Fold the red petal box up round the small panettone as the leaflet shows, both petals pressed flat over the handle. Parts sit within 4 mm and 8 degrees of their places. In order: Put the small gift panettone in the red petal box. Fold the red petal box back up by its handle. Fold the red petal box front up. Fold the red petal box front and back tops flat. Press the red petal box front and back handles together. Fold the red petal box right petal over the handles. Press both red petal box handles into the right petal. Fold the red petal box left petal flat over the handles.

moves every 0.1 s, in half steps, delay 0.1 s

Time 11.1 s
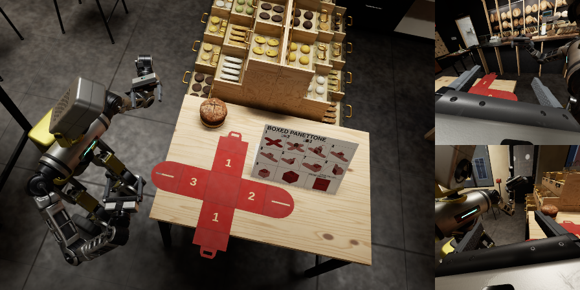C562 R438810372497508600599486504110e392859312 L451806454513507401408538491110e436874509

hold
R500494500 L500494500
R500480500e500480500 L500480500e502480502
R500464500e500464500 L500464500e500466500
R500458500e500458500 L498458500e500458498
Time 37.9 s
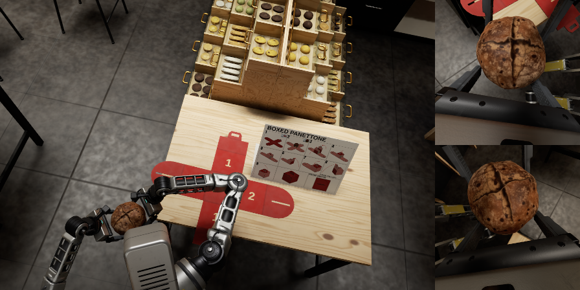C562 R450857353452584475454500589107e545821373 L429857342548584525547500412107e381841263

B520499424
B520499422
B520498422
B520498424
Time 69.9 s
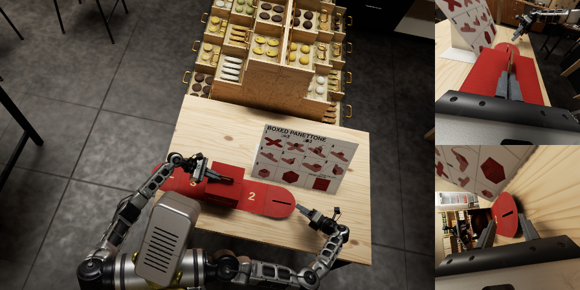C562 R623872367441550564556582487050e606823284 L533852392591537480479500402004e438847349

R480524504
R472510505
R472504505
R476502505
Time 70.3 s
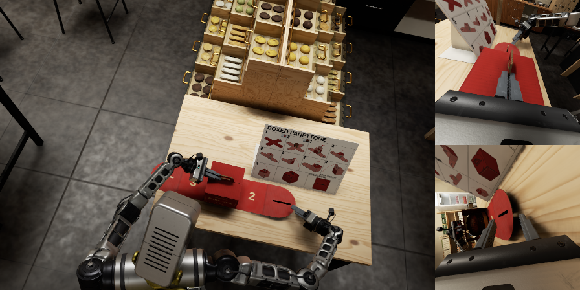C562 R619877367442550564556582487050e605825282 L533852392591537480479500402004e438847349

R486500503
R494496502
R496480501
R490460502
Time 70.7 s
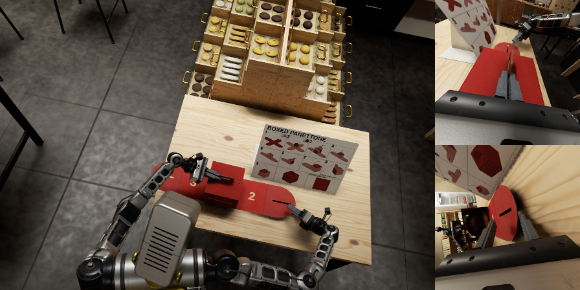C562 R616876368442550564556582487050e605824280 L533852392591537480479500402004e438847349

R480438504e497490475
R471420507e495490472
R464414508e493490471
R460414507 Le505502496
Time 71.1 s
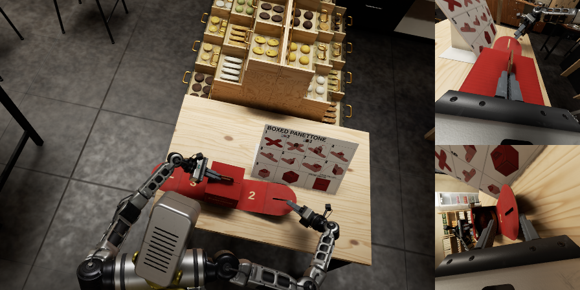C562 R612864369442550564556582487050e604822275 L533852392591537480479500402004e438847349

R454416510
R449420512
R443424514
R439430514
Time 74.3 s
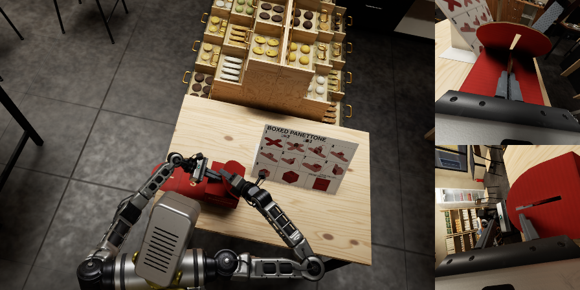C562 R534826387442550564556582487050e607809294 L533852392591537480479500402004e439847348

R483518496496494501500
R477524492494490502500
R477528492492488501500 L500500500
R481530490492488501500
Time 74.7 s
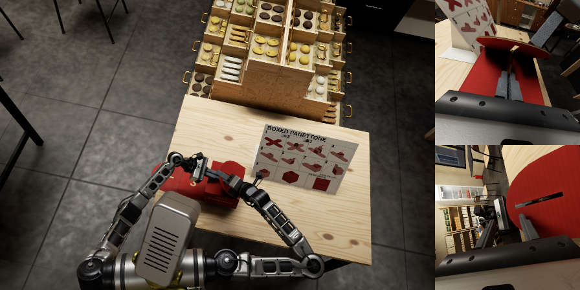C562 R530830386439551561556582488050e608809296 L533852393591537480478500402004e439847349

R486526491494490502500
R489520494494494502500 L500502500500500500510
R490516497
R494510500
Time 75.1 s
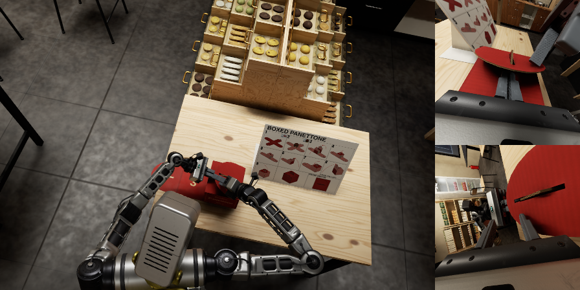C562 R527836384434553554556582487050e607810298 L533852393591537480479500402008e439847349

R496506501 L500500500
R498504501 L490496502
R498504501 L473492507
R498504501 L454488510
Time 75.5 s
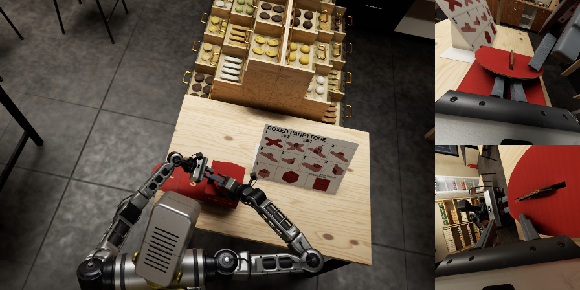C562 R526837384434553553556582487050e607810299 L532852393591537480479500402014e438847349

R498506501 L444482512
R496510501 L449478512
R494518500 L467474509
R492520501 L492474501
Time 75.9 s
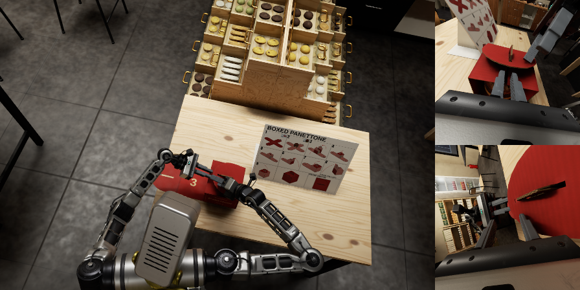C562 R526839384434553553556582487050e607810299 L521848395591537480479500402014e431847350

R494518500 L517480495
R496512501 L538488491
R498508501 L554496489
L558502488
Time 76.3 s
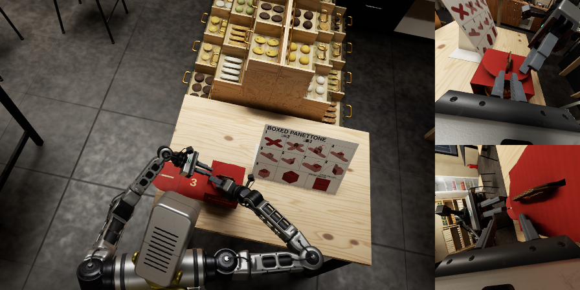C562 R524842385434553553556582487050e607810300 L524844395591537480478500402014e432845351

R500502500 L551506488
L538506491
L522504496
L508502499
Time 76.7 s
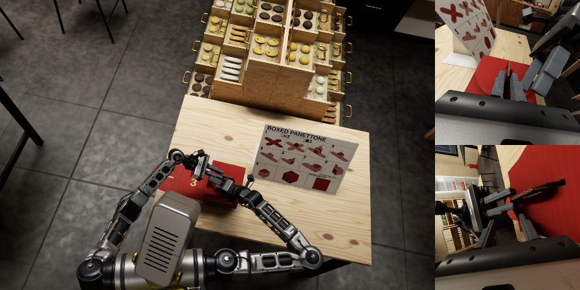C562 R524843385434553553556582487050e607810301 L534845392591537480478500402014e440843350

hold
hold
L500500500500500500492
hold
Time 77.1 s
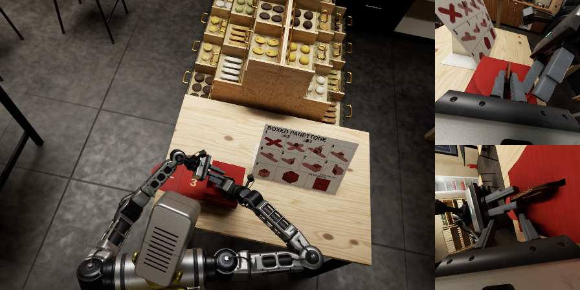C562 R524843385434553553556582487050e607810301 L536845392591537480478500402014e440843350

hold
hold
hold
R500502500 L500500500500500500496
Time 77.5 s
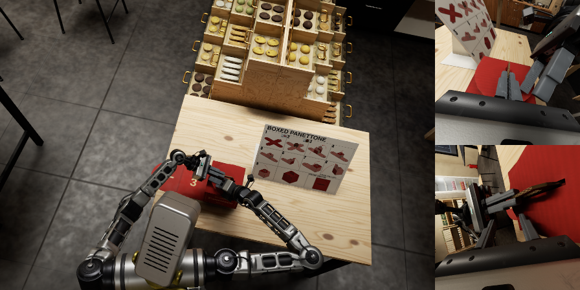C562 R524843385434553553556582487050e607810301 L536845392591537480479500402004e440843350

R500504500
R498508501
R498512501 L500500500500500500509
R498514501
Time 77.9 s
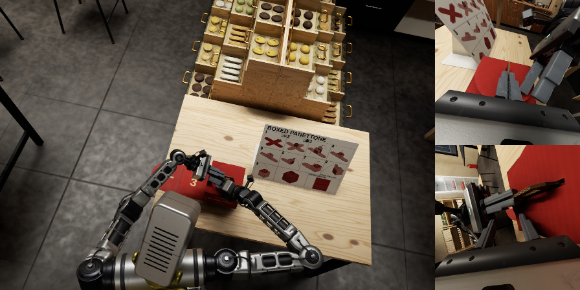C562 R524844385434553553556582487050e607810301 L536845392591537480478500402003e440843350

R498516501
R498514501
R498510501
R498510501
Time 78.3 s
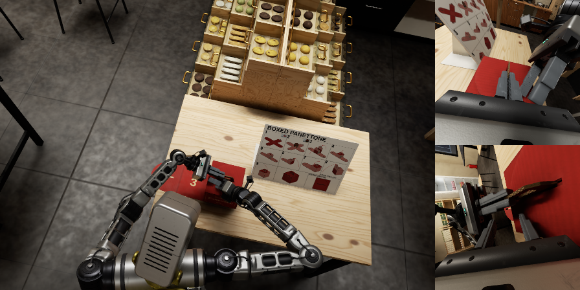C562 R524846385434553554556582487049e607811301 L536845392591537480479500402004e440843350

hold
hold
R500490500 L500502500500500500510
R510472498500500500503
R536452494
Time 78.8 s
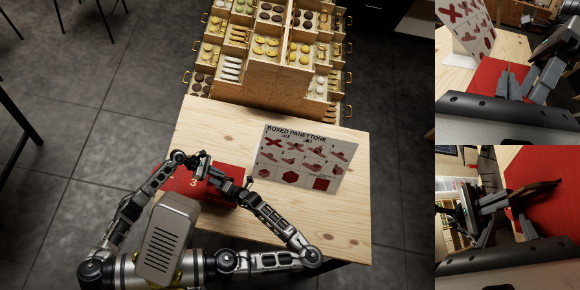C562 R524846385434553553556582487050e607811301 L536845392591537480478500402014e440843350

R565446485500500500517e503496438 L496498500
R589458480 L480490504
R603472478500498500519 L458484508
R609480476 L431478515498498501500
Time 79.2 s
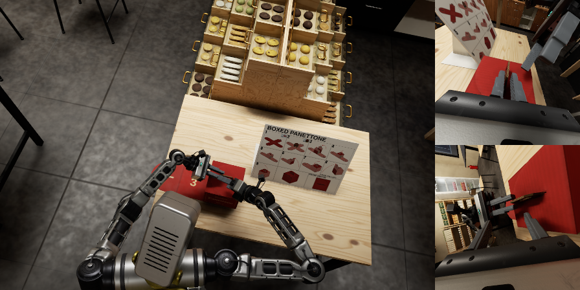C562 R537836382435553554556582487069e607810289 L534844392591537480478500402014e439843350

R609482476500500500516e490512444 L413476520494494500504
R604484476500500500500e489514457 L412492518486486501500
R597486478500500500506e493510471 L423514513478478504503
R573490484 L435528511474474506500
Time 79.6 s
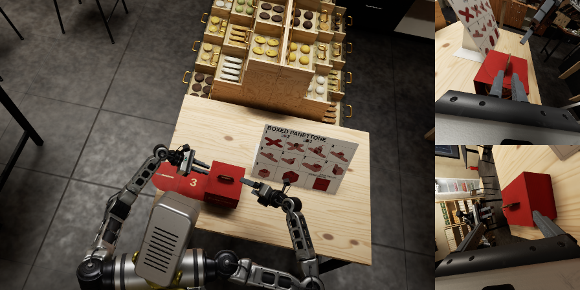C562 R561832376434553553556582487104e605812276 L517841396591537484484495401018e426846351

R546494490 L444532510474474506504
R523496497 L445532509474474504500
L445532509474474504503
L444532510474474506500
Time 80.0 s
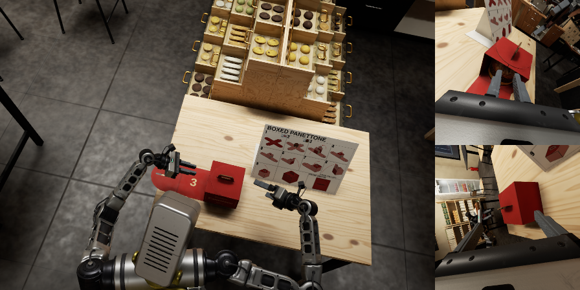C562 R573830374434553553556582487110e604812273 L503847398592539495505475403025e414853346

L443534508474474506503
L445534507474472504500
L445534509474472504504
L445532509476474505500
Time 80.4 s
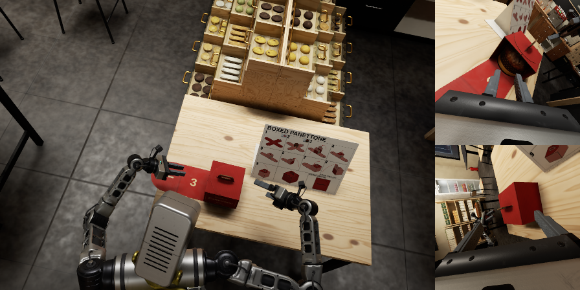C562 R573830374434553553556582487110e604812273 L491854400591542506526457413031e404858341

L443534508476474505503
L443534508474474506500
L443534508474474506503
L443532508474474506500e473510476
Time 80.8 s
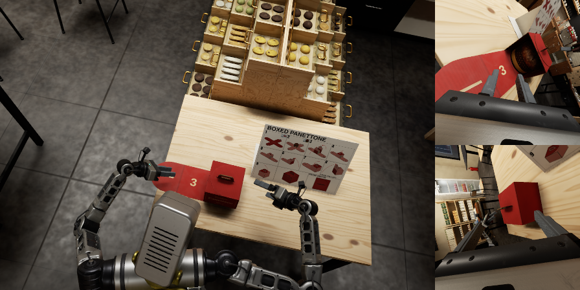C562 R573830374434553553556582487110e604812274 L477863402586549516546442433041e394860334

L442534506474474504504e475508475
L442534506474474504500e472504479
L443536508474472506503
L443536508474472506500
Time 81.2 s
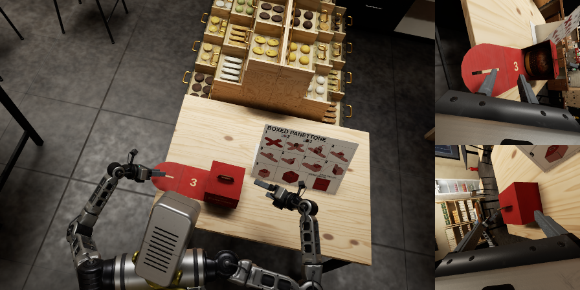C562 R573830374434553553556582487110e604812274 L464870404580555523559432456048e388861329

L444534505476474505500
L449530503478478504500
L458524504482482503500
L477514503490490502500
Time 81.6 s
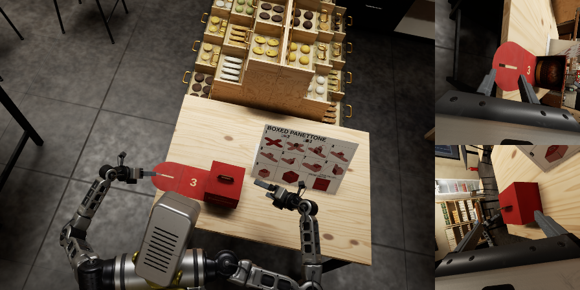C562 R573830374434553553556582487110e604812274 L453876404574562527567429478048e384861326

L492504501496496501503
hold
hold
hold
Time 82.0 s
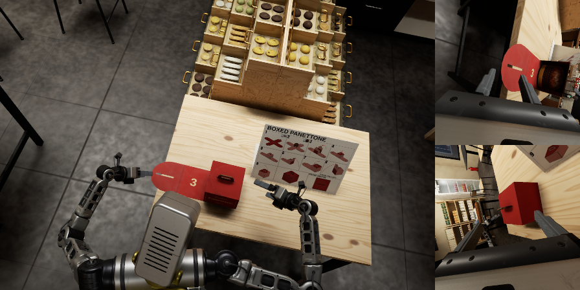C562 R573830374434553553556582487110e604812274 L450878405572564527569429485051e383860325

hold
hold
hold
R499500498
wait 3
L504514500
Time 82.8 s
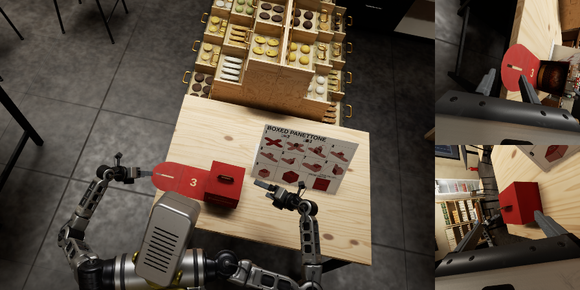C562 R572830374434553553556582487110e604812273 L450878405572564527569429485051e383860325

L508528499
L512536497
L514536497
L520522496
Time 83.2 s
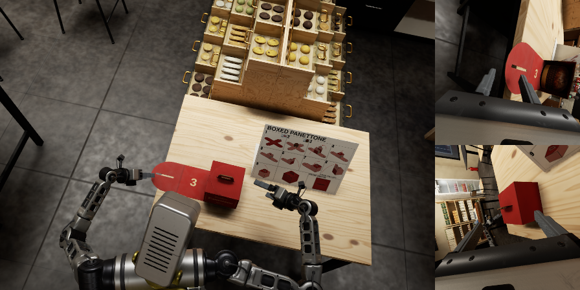C562 R572830374434553553556582487110e604812273 L452884405572564527569429485051e384862325

L527508493500502500500
L529502493
L524496495
L516480496
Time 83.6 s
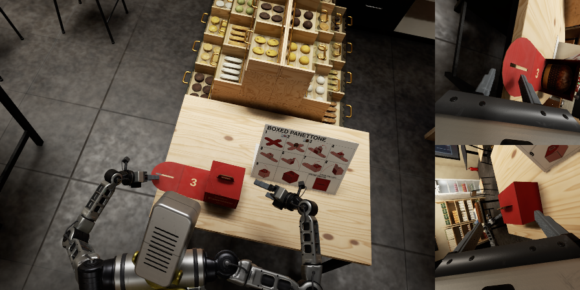C562 R572830374434553553556582487110e604812273 L458886403572564527569429484051e387864325

L510456498
L510430498
L516412496
L524406495
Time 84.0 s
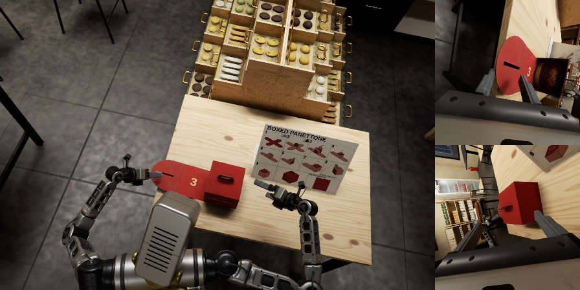C562 R572830374434553553556582487110e604812273 L461874403572564527569429484051e387861327

L528406495e515472537
L536408492500500500500
R500500500 L543412489
L551416488
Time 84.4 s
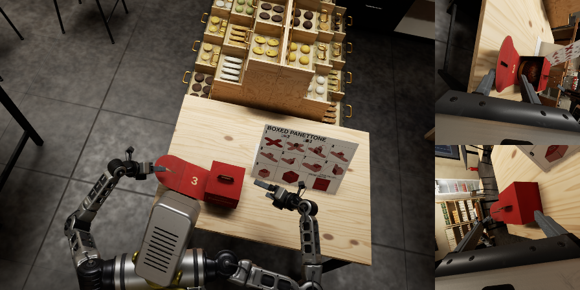C562 R572830374434553553556582487110e604812273 L467854401572564527569429485051e389855335

L556420488
L563424486
L567430484
L573436484
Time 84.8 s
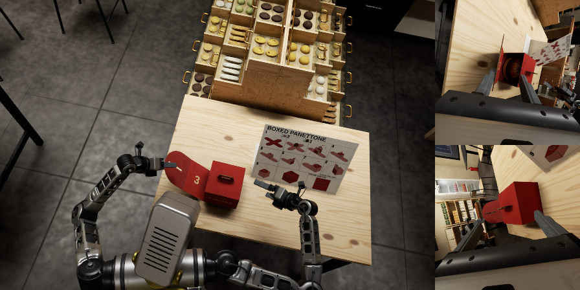C562 R572830374434553553556582487110e604812273 L482835398572564527569429484051e399844348

L579442481
L583450482
L585458481e571468526
L589466480
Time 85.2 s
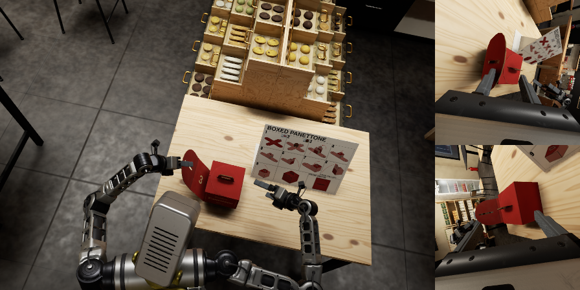C562 R572830374434553553556582487110e604812273 L498824394572564527569429484051e409838353

L592474478
L595482479
L595490479
L594504477
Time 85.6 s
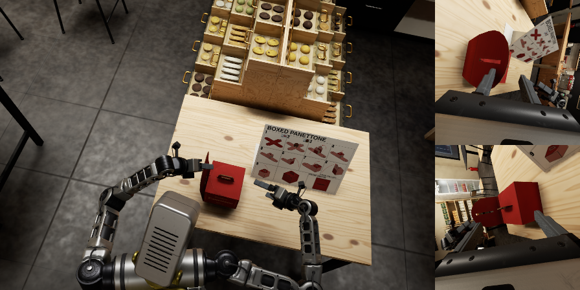C562 R572830374434553553556582487110e604812273 L519819390572564527569429484051e425831357

L592516478
L585528481e547486494
L573538484e529482497
L553540487e517484500
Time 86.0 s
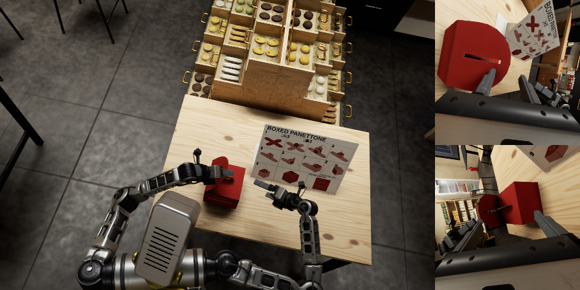C562 R572830374434553553556582487110e604812273 L538824385572564527569429484051e438827356

L538538491
L527536493
L526538494
L523542493
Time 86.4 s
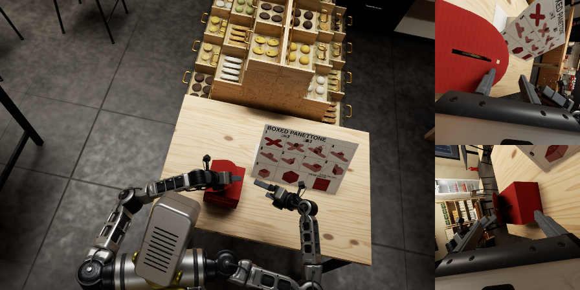C562 R572830374434553553556582487110e604812273 L546832383572564527569429484051e442826355

L519542494
L516540496
L510536498
L506530500
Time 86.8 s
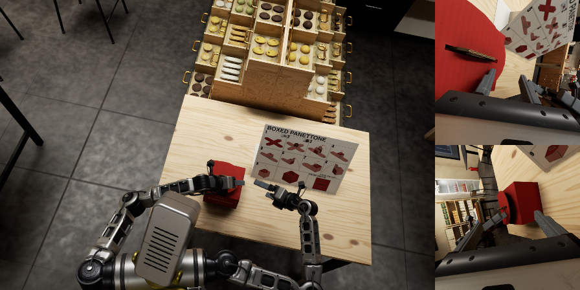C562 R572830374434553553556582487110e604812273 L551841382572564527569429484051e445831353

L502524499
L502520499
L502518499
hold
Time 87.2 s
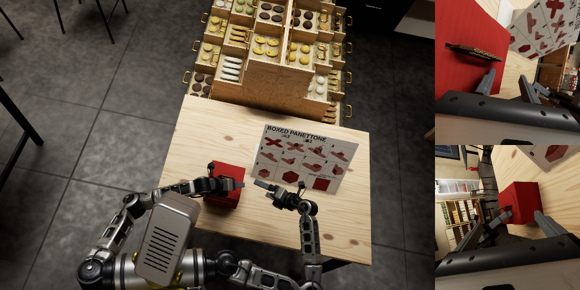C562 R572830374434553553556582487110e604812273 L551846382572564527569429484051e445833353

hold
hold
L498488501
L490468502498500501503
L462450509
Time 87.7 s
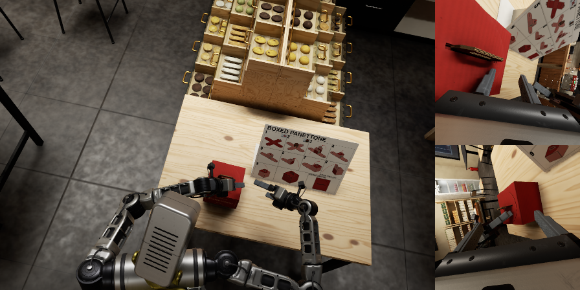C562 R572830374434553553556582487110e604812273 L551846382572564527569429484051e445833353

L433446516500500500526
L409454521
L397466524500500500522
L396474524
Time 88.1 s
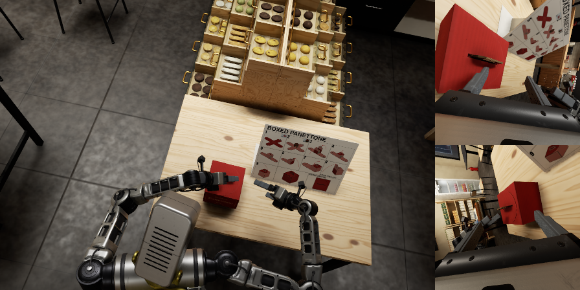C562 R572830374434553553556582487110e604812273 L538835385572564527569429484078e434830356

L403480522500500500509
L427486516
L453490512
L479494506
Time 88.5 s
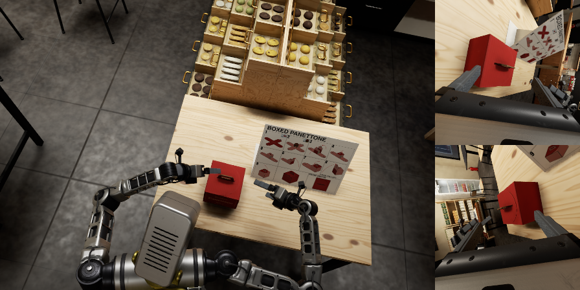C562 R572830374434553553556582487110e604812273 L517830390572564527569429484110e418831357

hold
hold
hold
hold
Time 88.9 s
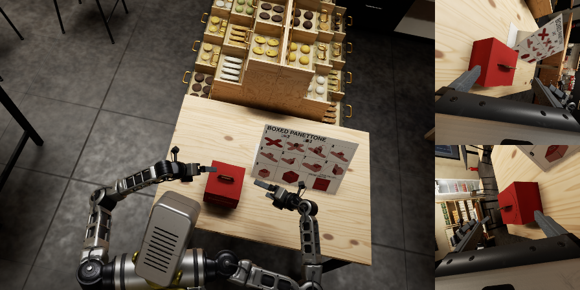C562 R572830374434553553556582487110e604812273 L515829390572564527569429484110e416831357

hold
hold
hold
hold
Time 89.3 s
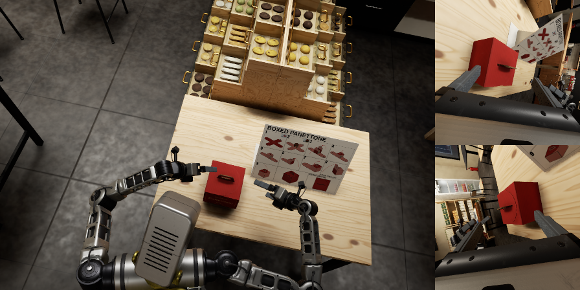C562 R572830374434553553556582487110e604812273 L515830390572564527569429484110e416831357

hold
hold
hold
hold
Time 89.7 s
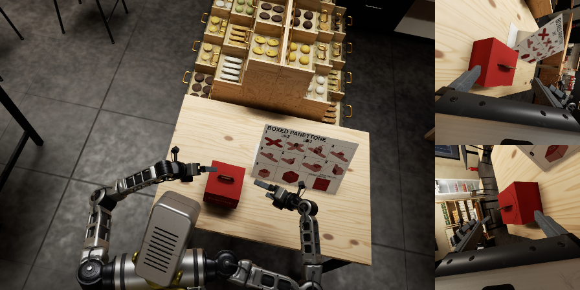C562 R572830374434553553556582487110e604812273 L515830390572564527569429484110e416831357

done
